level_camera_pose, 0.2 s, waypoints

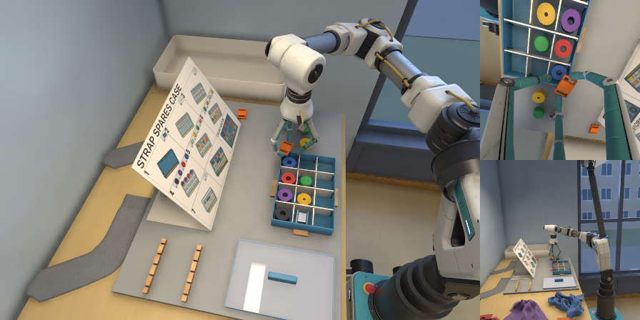R 126 719 601, -1 100 1, -88 -1 48, 47, tips 0 -27 198, 28 13 199, -29 13 199. Base. Camera 816, -3 79 61, 100 3 0
R532680400499600501412499548047t500500500i500500500m500500500 B500500500

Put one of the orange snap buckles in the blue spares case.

R547681396500600501403500525032i492498499m508498499
